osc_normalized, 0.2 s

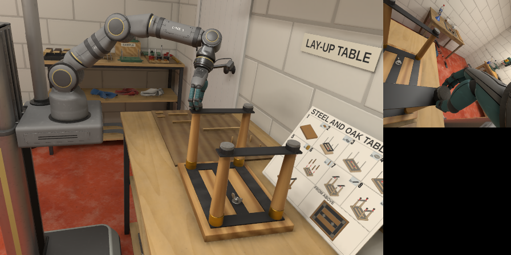R 468 -278 264, 0 0 -100, -66 -75 0, 29, tips 10 17 104, 20 59 105, 5 58 105. Base. Camera 167 -1115 571, 30 87 -40, 95 -29 9

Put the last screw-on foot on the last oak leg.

[0.002, -0.003, 0.000, 0.008, 0.003, 0.080, 0.25, -0.008, -0.035, 0.003, 0.001, 0.019, 0.001, -0.001, 0.022, -0.002, 0.000, 0.000, 0.000]
